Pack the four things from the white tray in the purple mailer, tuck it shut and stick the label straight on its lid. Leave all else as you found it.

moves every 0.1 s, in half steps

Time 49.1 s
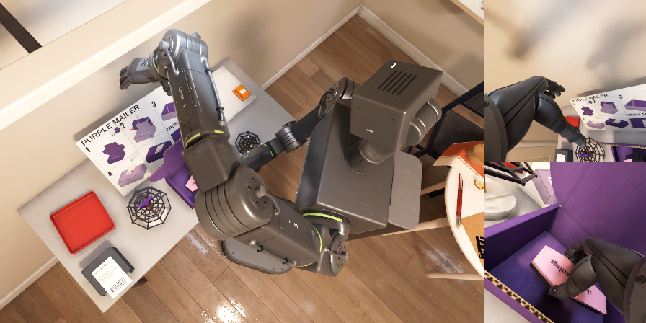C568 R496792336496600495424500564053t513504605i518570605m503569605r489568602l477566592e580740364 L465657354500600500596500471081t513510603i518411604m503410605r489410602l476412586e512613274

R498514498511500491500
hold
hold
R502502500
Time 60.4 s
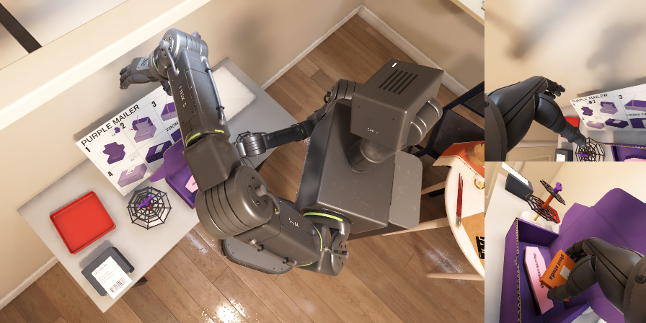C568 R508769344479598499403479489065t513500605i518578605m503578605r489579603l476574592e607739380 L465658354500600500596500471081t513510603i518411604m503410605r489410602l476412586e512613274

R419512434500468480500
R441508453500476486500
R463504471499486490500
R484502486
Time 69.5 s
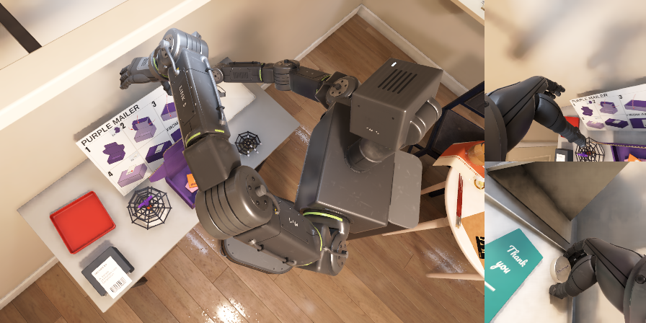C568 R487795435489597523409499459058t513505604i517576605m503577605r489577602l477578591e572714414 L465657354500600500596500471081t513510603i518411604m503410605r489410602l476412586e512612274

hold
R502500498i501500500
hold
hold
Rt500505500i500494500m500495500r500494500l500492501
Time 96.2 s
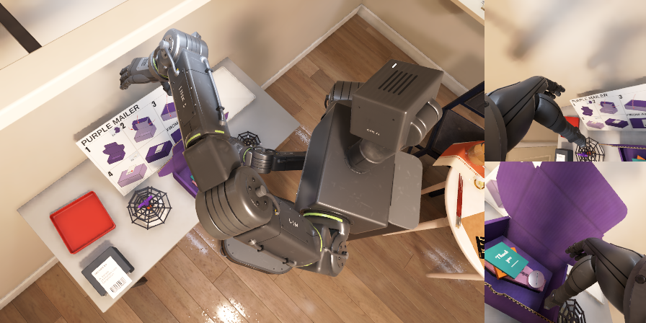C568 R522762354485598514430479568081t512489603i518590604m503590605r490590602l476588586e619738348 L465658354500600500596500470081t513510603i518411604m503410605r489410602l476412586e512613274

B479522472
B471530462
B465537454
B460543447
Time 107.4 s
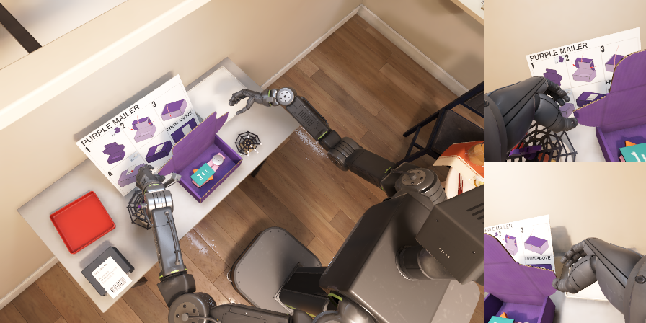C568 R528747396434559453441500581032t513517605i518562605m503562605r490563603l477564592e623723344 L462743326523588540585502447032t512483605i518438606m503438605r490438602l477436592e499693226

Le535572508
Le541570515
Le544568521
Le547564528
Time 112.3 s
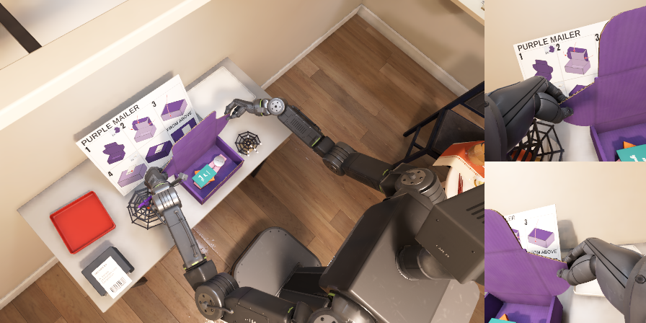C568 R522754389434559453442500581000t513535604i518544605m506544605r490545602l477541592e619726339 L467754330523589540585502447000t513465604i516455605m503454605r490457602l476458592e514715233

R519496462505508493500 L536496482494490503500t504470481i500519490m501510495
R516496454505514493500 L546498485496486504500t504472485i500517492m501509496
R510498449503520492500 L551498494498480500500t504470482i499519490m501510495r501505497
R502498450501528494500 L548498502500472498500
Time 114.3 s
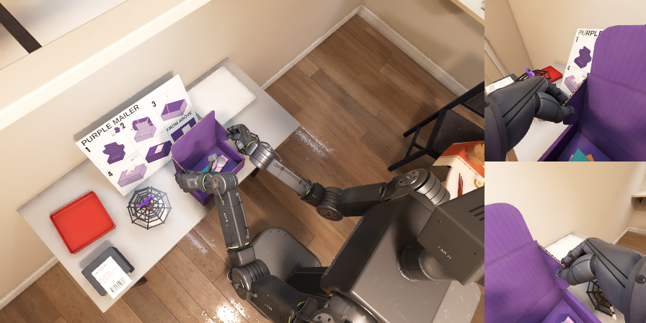C568 R522754371428567520527499596000t515534604i518545606m502542604r490539600l477540592e612737303 L484754331480582554594501533000t516464603i517453606m504457603r490463600l476458592e539730244

Rm501494498r500499500
hold
Rt500531482i497477487m502494497
R497502494t499529484i497480490 Lt494474484i499522489m500503499
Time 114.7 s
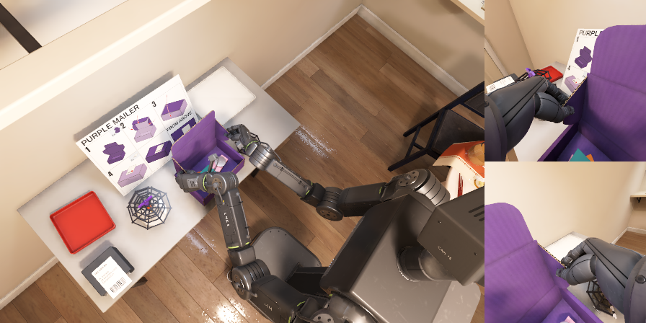C568 R522754371428567521527499596000t515534604i518546606m502542605r490539601l477540592e612737303 L484754331480582553594501533000t516464603i517453606m504457604r490463600l476458592e539730244

R501502488500498502500t498526487i498482491m501495497 L510502499506500501500t493477487i499520490m500502499
R506504481501500506500t497523488i498483492e520506500 L517506492512500503500t492479489i499519491m500501500r500499501
R513508473503502510500t496521490i498484493e534510500 L526508485519498506500t492481490i499518492
R520512466505502513500t497520491m501495498e546514501 L535512480523496509500t491483491i499518492
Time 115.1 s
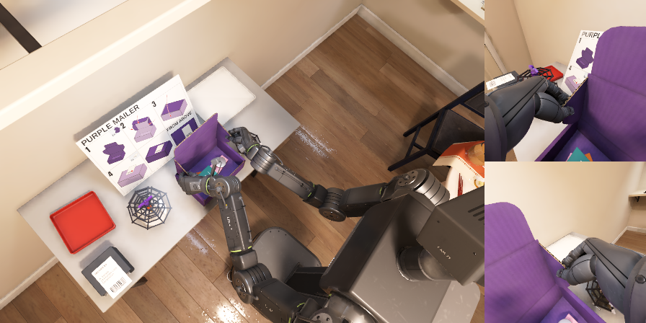C568 R523754369427565522528499596000t514534604i516546606m503543605r490539601l477540592e615738302 L486754329478579557594501535000t515464604i518452606m503456604r490462601l476458592e541732241

R525518463506504515500t497519491e551514498 L539516476529494511500i498517493m500501500
R525520459506504517500t498519492i502482493e553514496 L542520473531494514500
R527526461506502517500t498518492i502481492e554510502 L540524472531496514500t493484492i501518492e533524443
R524530465506498515500i502483492m500494497e553508512 L536530472527500513500t494485493e515516443
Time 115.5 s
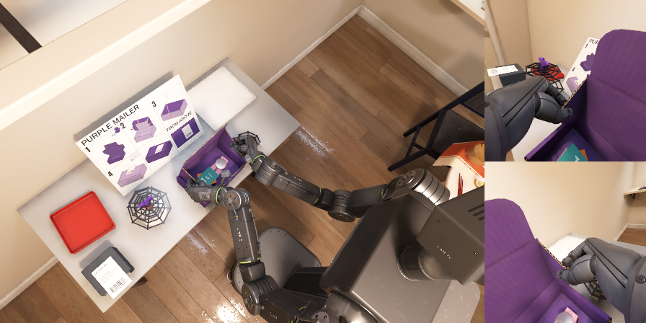C568 R527757364422557527532498595000t513534604i516546606m504544606r490539601l477540592e624740302 L491757325470567568592502539000t512465603i514452606m503454605r490461601l476458592e547737232

R524536471507496511500t498518492i500484493r500501500e552504522 L531536474521504513500m501503499e500510446
R523540475507492507500i499485493m500495497r500501500e551502528 L529542475517508512500t495485493e498508449
R525546479506490503500e547500532 L527546477515508510500i502517493r500502499e505508454
R522548482506490503500e540498533 L525548479513508510500e508506463
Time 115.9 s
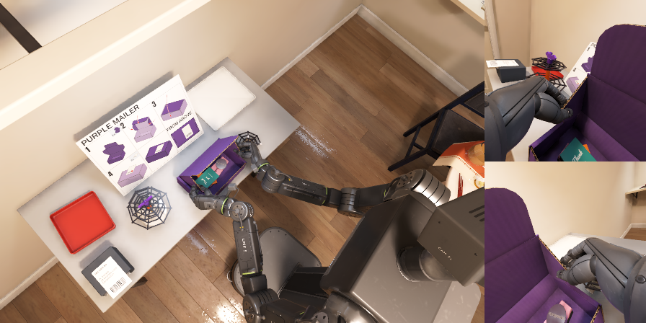C568 R532764360419551528530494595000t513533604i521547606m503544605r490540601l477540592e633741305 L496763320466555576592506538000t511466604i514453605m504454605r490461601l476458592e548738223

R516544486504492502500t498517493i497486495e530496532 L520546482511508507500e509506471
R512536487504492502500e523496527 L516542486509508507500
R507530489 L511534489
R505524493502494500500 L509528493504506502500
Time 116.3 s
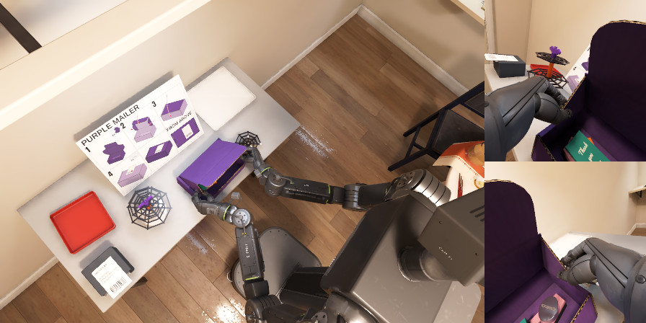C568 R535770358417548527527492596000t512533604i519547607m503544605r490540601l477540592e637741309 L498769318465549580593508536000t510466604i514453605m504454606r490461601l476458592e550739219

Ri497485494
R500508496500496498500
L504506500t499484493r500501500
Rt501517493i499481491
hold
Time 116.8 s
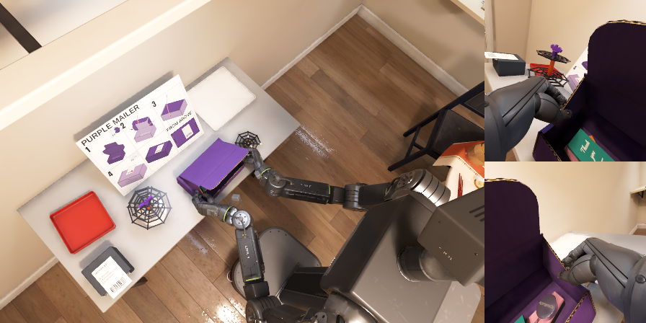C568 R535771358417548527526492596000t511533604i518547606m503544605r490540601l477540592e638741309 L498770318465549580593509535000t509466604i514453605m504454606r490461602l476458592e550739219

Rt502517493i500483493
R498500498502498502500i498484493m500496498 Lt499492497i502510497m500502499r500500499
R498502498507498507500 Lt499500500i500501500m500501500r500499500
R500502498512498514500i501481491 Lt500501500i500499500m500499500l500499500
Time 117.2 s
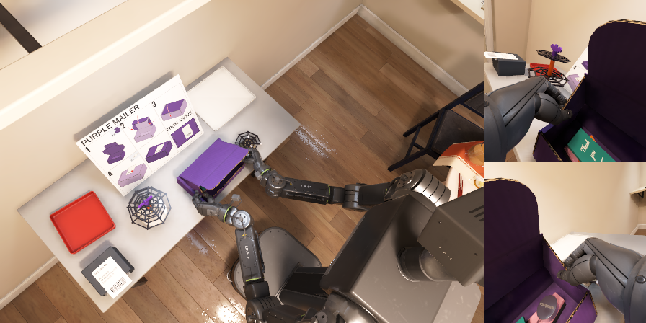C568 R535771358416546528527490596000t511534604i514546606m503544605r490540601l477540592e637741309 L498770318466549580593508535002t510468604i514452606m504454606r490461601l476458592e550739219

R502504498516498518500 Lt500501500i499499500m500498500r500498501l500498500
R502504498516498518500 L502502500t500502500i499498500m500497500r500497500l500497500
R502502496512498516500t500517493i500483493m501497499 Lt499503500m500497500r500496500l500496500
R502500496509496511500 L509500493t501509500i501493499m500492500r500487501l500491500
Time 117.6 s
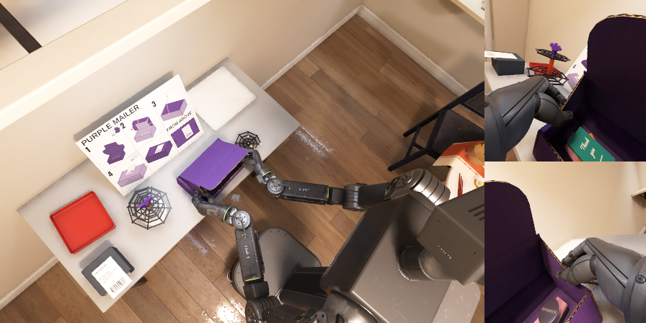C568 R535771358412535531528485595000t514533604i517546606m503543605r490540601l477540592e637741309 L499771318467549580594508534008t510470604i513449606m503450606r490458601l477454592e550739219

L518496482t502507500i503493498r500490500l500488500
Rt498518493i499482492l500499499 L534494470i503494498m500495499r500492500
L547490459502500502500t502502500i504496499r500494500l500494500
Rt498515494i499486494m500499500r500501501 L557474460499502510500i502500501
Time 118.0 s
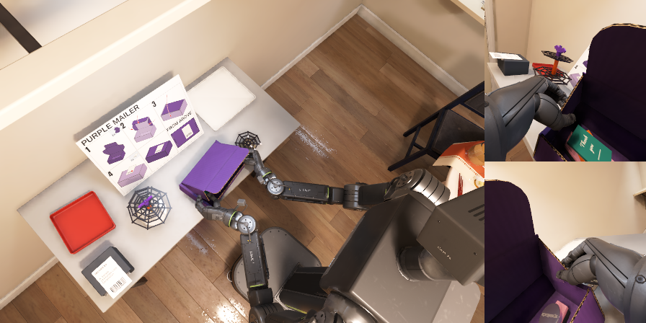C568 R535771358411533531527484595000t513533605i517545606m503543605r490540601l477540591e638741310 L505770313466549580594509534021t512476604i517442604m503444605r490447602l476443592e553740214

Rt498513495i499488495m500500501 L562450471493506521500i501502501r500496500
L562426485488510533500i500503501e509500471
Ri502487494m500499499l499500500 L559410495485512539500e500498480
Rt499514494i501485493m500498498 L558404503485512543500i500504500e497498488
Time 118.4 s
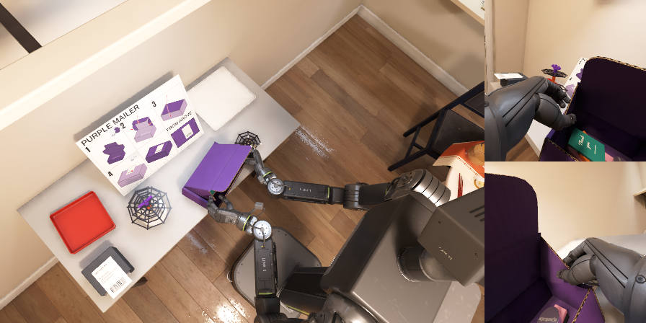C568 R535771358411533531527484595000t514534604i519546606m503544605r490541602l477540591e638741310 L515757310462549579592528527021t512477604i517442606m503444605r490444602l476443592e555740208

Rt499515494m500497498r500499500 L556402505485512545500e497500494
Rt496516493i496485493 L547406510483512544500i501504499
Ri496486494 L536412516483512544500
Ri496483493m500499500r500499499l501500500 L519422528483512544500i501503499
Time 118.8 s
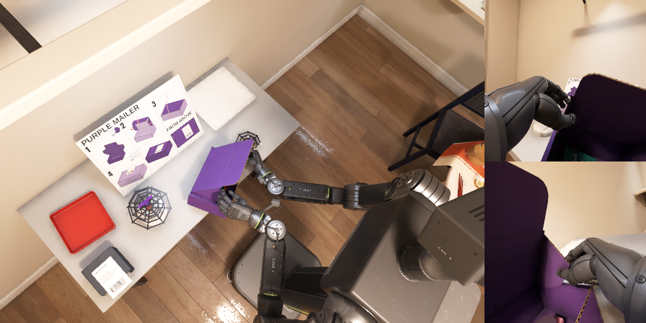C568 R535771358411533530526484595000t515536604i518547606m503543605r490540602l476540591e638741310 L522742312455547576583552517019t512477604i518446605m503444605r490444602l476443592e555740207

Rt496513494i499480491m500498499 L503430539483512544500i500501500
L493442543483512544500i500499500
Ri501479490 L487454543483512544500i500497500
R500500498 L486466537481512542500i500497500
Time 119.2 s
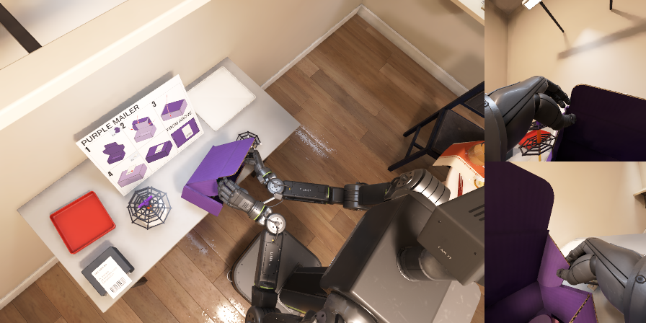C568 R535771358411533531527484595000t515535604i517547606m503542604r490539601l478540591e638741310 L520732319449542575568573505019t512477604i518446604m503444605r490444602l476443592e549739212

Rt495514494i500482492 L484476530481512542500i500497501
Rt494514494i499484493m501497498 L487486525481512542500i500497501e450482510
L487492521483512542500
Ri501480491m501497498 L486496518483512542500i500498501
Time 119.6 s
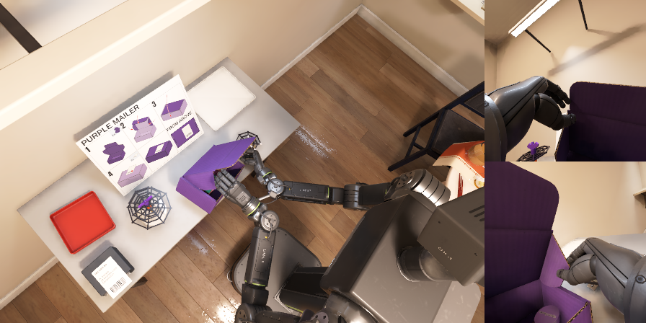C568 R535771358411533531527484595000t514534604i513547606m504541604r490539601l478540591e638741310 L518730324444537574547588492020t512477604i518444605m503444605r490444602l476443592e542737215

L488500519481514542500
L488502517481514542500
Rt493516493i500484493m500499500 L490504515481514542500
L488504515483512542500
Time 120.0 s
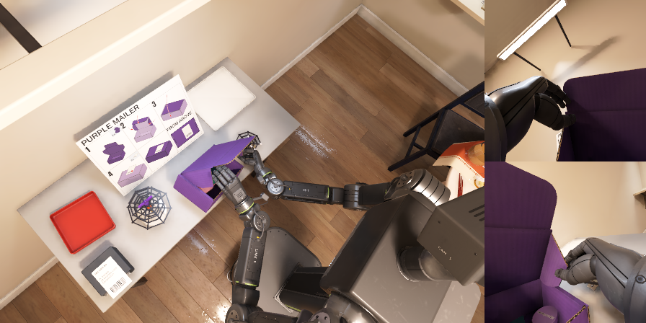C568 R535771358411533531527484595000t517533604i518547606m504539603r490539601l478540591e638741310 L515730327441531574523595479020t512477604i517444606m503444605r490444602l476443592e535734215

L488506515481512542500
L490506513483512538500
L493504511484510534500
L495502507489508525500i501499500m500500501
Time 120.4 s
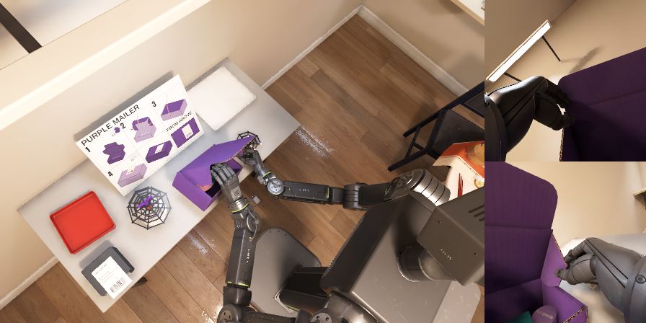C568 R535771358411533531527484595000t517533604i519547606m504539603r490539601l478540591e638741310 L513731329439525575500595468020t512477604i517443606m503444605r490444602l476443592e529730215

L498502504i500500499
Li500501499
Rt490516493i498485494
hold
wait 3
